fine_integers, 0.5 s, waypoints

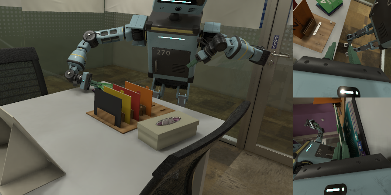R 355 -410 57, 1 99 -17, 14 -17 -98, 3. L 349 155 262, -23 -67 -71, -94 33 -1, 39. Base. Camera 1844 225 576, -92 -20 -34, -23 97 7
35516,-41001,5740,-17356,-1144,-1105,333,34900,15534,26201,14126,-19939,5888,3882,0,0,0

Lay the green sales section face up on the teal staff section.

35619,-41191,5617,-17513,-1194,-1155,1732,34901,15503,26211,14128,-19939,5884,3882,6,-22,2
